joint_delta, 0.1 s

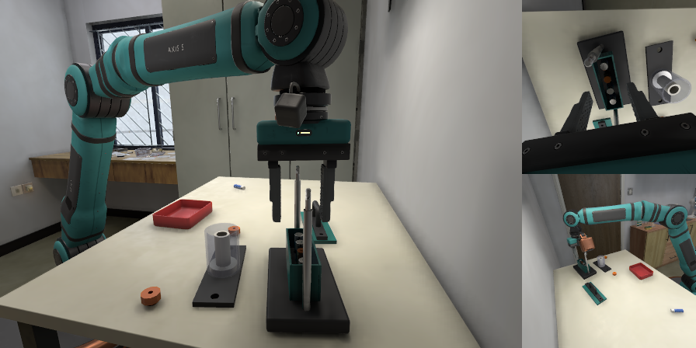R joints 15 26 65 0 89 -124, 883 -227 962, 0 0 -100, -95 -32 0, 53. Camera 961 -565 1090, -36 91 -22, 93 36 -2

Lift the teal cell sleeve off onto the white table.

R500502498500498500500
